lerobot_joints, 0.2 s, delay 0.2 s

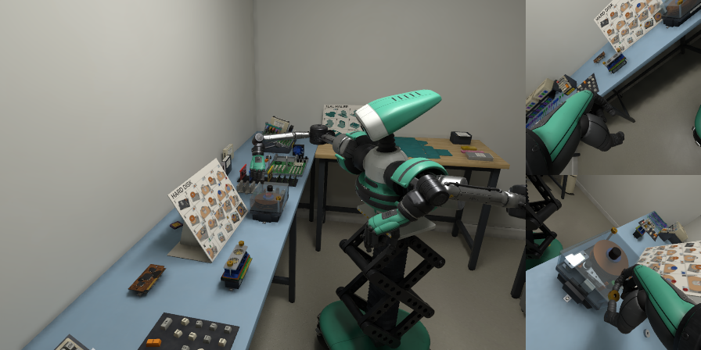R joints 125 84 -117 88 127 -79 -75, 446 -419 107, -1 -1 -100, 27 96 -1, 7, tips 17 31 106, 19 62 108, 6 43 68, -9 40 61, -21 39 55. L joints 82 121 -55 124 124 -68 -24, 330 403 224, -1 0 -100, -87 50 1, 21, tips 15 -22 125, 15 -72 126, 7 -43 74, -10 -40 66, -21 -39 60. Torso joints 233. Base. Camera 834 1078 762, -24 -90 -37, -96 26 -2
{"right_j1.pos": 124.5, "right_j2.pos": 84.2, "right_j3.pos": -116.7, "right_j4.pos": 87.8, "right_j5.pos": 127.4, "right_j6.pos": -79.4, "right_j7.pos": -74.7, "right_grip.pos": 7, "right_thumb_x.pos": 17.1, "right_thumb_y.pos": 30.8, "right_thumb_z.pos": 106.2, "right_index_x.pos": 18.9, "right_index_y.pos": 61.5, "right_index_z.pos": 108.0, "right_middle_x.pos": 6.4, "right_middle_y.pos": 43.3, "right_middle_z.pos": 68.4, "right_ring_x.pos": -9.4, "right_ring_y.pos": 40.0, "right_ring_z.pos": 60.9, "right_little_x.pos": -20.8, "right_little_y.pos": 39.1, "right_little_z.pos": 55.1, "left_j1.pos": 81.5, "left_j2.pos": 121.3, "left_j3.pos": -55.4, "left_j4.pos": 124.3, "left_j5.pos": 123.6, "left_j6.pos": -68.0, "left_j7.pos": -23.7, "left_grip.pos": 22, "left_thumb_x.pos": 14.6, "left_thumb_y.pos": -21.9, "left_thumb_z.pos": 124.8, "left_index_x.pos": 15.1, "left_index_y.pos": -72.1, "left_index_z.pos": 125.9, "left_middle_x.pos": 6.6, "left_middle_y.pos": -43.3, "left_middle_z.pos": 73.8, "left_ring_x.pos": -10.1, "left_ring_y.pos": -40.4, "left_ring_z.pos": 66.3, "left_little_x.pos": -21.0, "left_little_y.pos": -39.3, "left_little_z.pos": 59.6, "t1.pos": 232.7, "forward.pos": 0.0, "left.pos": 0.0, "turn_left.pos": 0.0}

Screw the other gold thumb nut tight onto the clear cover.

{"right_j1.pos": 127.9, "right_j2.pos": 100.9, "right_j3.pos": -114.2, "right_j4.pos": 112.3, "right_j5.pos": 93.3, "right_j6.pos": -61.2, "right_j7.pos": -10.7, "right_grip.pos": 0, "right_thumb_x.pos": 18.3, "right_thumb_y.pos": 35.8, "right_thumb_z.pos": 103.7, "right_index_x.pos": 20.0, "right_index_y.pos": 53.3, "right_index_z.pos": 104.5, "right_middle_x.pos": 6.4, "right_middle_y.pos": 43.4, "right_middle_z.pos": 64.0, "right_ring_x.pos": -9.5, "right_ring_y.pos": 40.8, "right_ring_z.pos": 57.6, "right_little_x.pos": -20.9, "right_little_y.pos": 40.1, "right_little_z.pos": 52.1, "left_j1.pos": 81.5, "left_j2.pos": 121.3, "left_j3.pos": -55.4, "left_j4.pos": 124.3, "left_j5.pos": 123.6, "left_j6.pos": -67.9, "left_j7.pos": -23.8, "left_grip.pos": 22, "left_thumb_x.pos": 14.7, "left_thumb_y.pos": -21.6, "left_thumb_z.pos": 124.8, "left_index_x.pos": 15.0, "left_index_y.pos": -71.9, "left_index_z.pos": 125.9, "left_middle_x.pos": 6.5, "left_middle_y.pos": -43.3, "left_middle_z.pos": 73.9, "left_ring_x.pos": -10.1, "left_ring_y.pos": -40.5, "left_ring_z.pos": 66.4, "left_little_x.pos": -21.1, "left_little_y.pos": -38.9, "left_little_z.pos": 59.3, "t1.pos": 232.8, "forward.pos": 0.0, "left.pos": -0.2, "turn_left.pos": 0.0}
